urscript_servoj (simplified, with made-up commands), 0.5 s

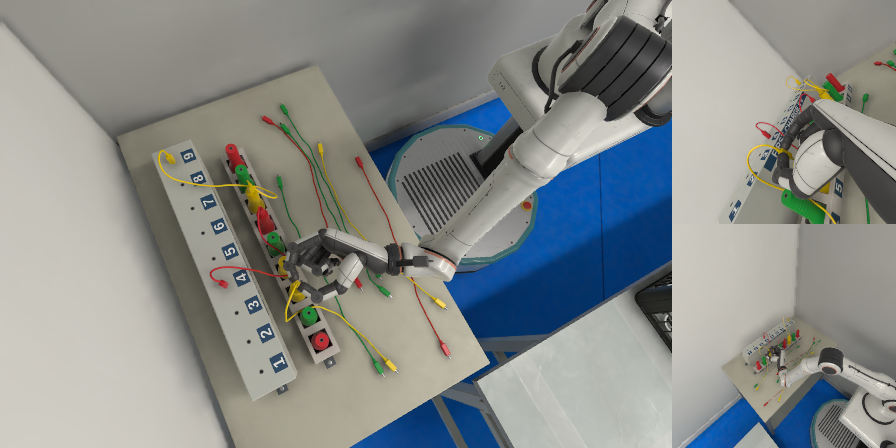R joints -26 62 94 79 -81 89, 825 159 146, 97 21 -14, 21 -98 -1, 0, tips 25 52 154, 28 79 156, 9 64 89, -15 61 79, -31 59 72. Torso joints 580. Base. Camera 849 273 891, -20 -25 -95, -89 45 7
servoj([-0.4488, 1.0765, 1.6348, 1.3737, -1.4160, 1.5457])
rq_move(255)
set_thumb([0.025, 0.052, 0.154])
set_index([0.028, 0.079, 0.156])
set_middle([0.009, 0.064, 0.089])
set_ring([-0.015, 0.061, 0.079])
set_little([-0.031, 0.059, 0.072])
set_torso([0.580])
set_base([0.000, 0.000, 0.0000])

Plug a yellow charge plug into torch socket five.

servoj([-0.4481, 1.0934, 1.6251, 1.3643, -1.3837, 1.6132])
set_thumb([0.029, 0.074, 0.143])
set_index([0.030, 0.058, 0.143])
set_little([-0.030, 0.059, 0.072])
